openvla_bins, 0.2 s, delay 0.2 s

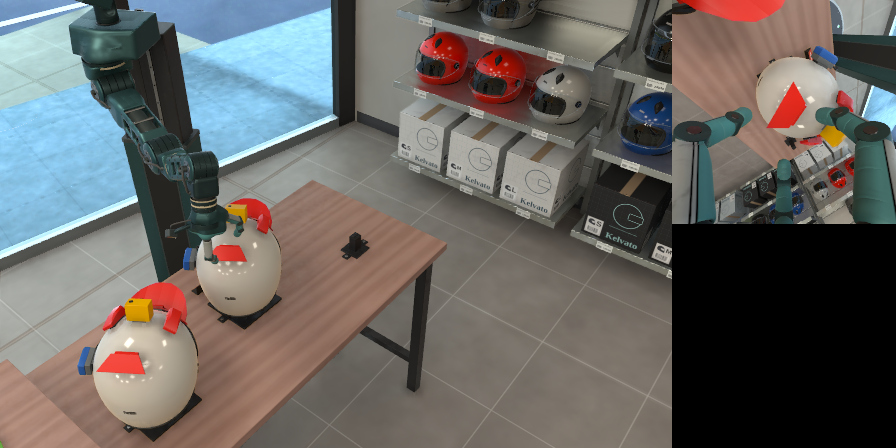R -297 42 1647, 5 47 88, 7 -88 47, 84, tips 0 -51 153, 43 25 152, -44 25 153. Base. Camera 1424, -1 -78 -62

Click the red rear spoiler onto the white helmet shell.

done
